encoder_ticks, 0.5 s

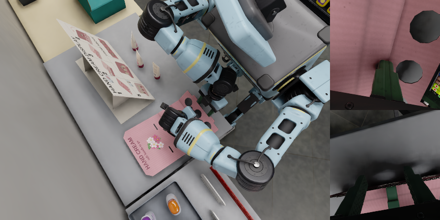R joints 144 -3 -104 122 -89 74 -57, 314 56 47, 24 -1 -97, -2 100 -1, 58. L joints 128 20 -108 99 125 -82 162, 384 58 15, -50 0 -87, -87 -2 50, 0. Torso joints 363. Base. Camera 612 247 920, -16 -30 -94, -84 54 -3
3682,2009,870,3433,1037,2885,1395,58,3504,2275,818,3171,3466,1111,3887,0,363,0,0,2048

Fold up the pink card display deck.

3705,2027,860,3396,1018,2893,1344,58,3498,2273,813,3170,3459,1117,3887,1,363,0,0,2048
